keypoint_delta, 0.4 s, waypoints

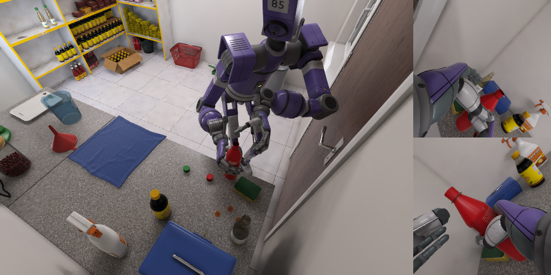R 134 645 399, 78 12 -61, -61 -2 -79, 13, tips 15 29 123, 21 63 124, 5 52 124, -12 58 120. L 148 558 459, -78 26 -57, -59 0 81, 86, tips 15 4 124, 21 -97 125, 4 -97 125, -13 -98 121. Camera 1632, 0 76 65, 100 0 0

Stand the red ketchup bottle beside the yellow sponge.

R501518501491502489507502510t502516496i500494499m500495498r500498499 L500500500497499504503499497t500501500m500500500r500501500
